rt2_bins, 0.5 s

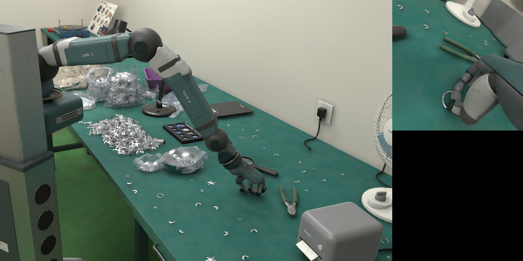R 305 -639 -5, 20 0 -98, 8 -100 2, 0, tips 18 37 105, 20 50 106, 6 44 65. Base. Camera -850 -986 715, 83 40 -39, 45 -89 5

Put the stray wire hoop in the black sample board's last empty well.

0 130 128 128 124 165 175 255 128 129 128 128 128 128 128 128 130 128 128 128
